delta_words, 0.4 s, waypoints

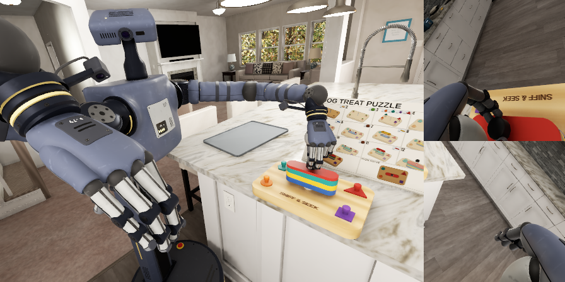R -113 176 196, 0 100 0, 94 0 -34, 96, tips 15 -12 123, 21 106 124, 4 106 125, -13 107 122, -28 104 102. L 293 359 577, -1 100 0, 19 0 98, 26, tips 15 -27 124, 24 -68 125, 6 -68 125, -10 -42 56, -22 -41 51. Base. Camera 1409, -4 40 92, 100 9 0

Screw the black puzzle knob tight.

R left 1 L left 1 near 1 cw 9 open 8t500503500i500496500m500496500r500500500l501500501 B500500500
